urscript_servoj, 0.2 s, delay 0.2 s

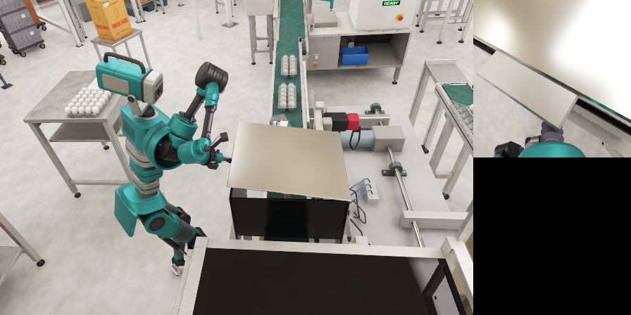R joints 154 4 71 136 -101 -103 43, 164 -387 347, 76 -3 -65, -7 -100 -3, 40. Torso joints 456. Camera -307 -1147 1159, 41 62 -67, 78 -62 -10
servoj([2.6922, 0.0617, 1.2414, 2.3782, -1.7673, -1.8046, 0.7547])
rq_move(0)
set_torso([0.456])

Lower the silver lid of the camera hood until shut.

servoj([2.6406, 0.1584, 1.3524, 2.3965, -1.7437, -1.7417, 0.6382])
